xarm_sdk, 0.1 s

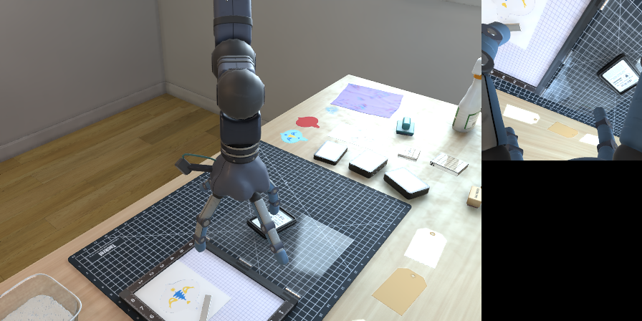R 317 -346 121, 0 0 -100, 24 97 0, 143, tips 0 -79 147, 115 0 129, 0 79 147, -115 0 129. Base. Camera 674 -780 634, -53 64 -56, 77 64 1
arm.set_servo_cartesian([316.9, -346.1, 121.1, -179.9, 0.1, 165.9])
arm.set_gripper_position(809)
arm.move_thumb(0.0, -79.5, 146.8)
arm.move_index(114.5, 0.0, 129.3)
arm.move_middle(0.0, 79.4, 147.1)
arm.move_ring(-114.5, 0.0, 129.3)
base.move(0.0, 0.0, 0.0)

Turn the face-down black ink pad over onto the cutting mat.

arm.set_servo_cartesian([313.3, -316.5, 112.4, -179.9, 0.1, 150.2])
arm.set_gripper_position(714)
arm.move_thumb(0.0, -70.4, 146.9)
arm.move_index(114.8, 0.0, 129.2)
arm.move_middle(0.0, 69.4, 147.1)
arm.move_ring(-114.8, 0.0, 129.2)
base.move(-0.1, -0.1, 0.0)
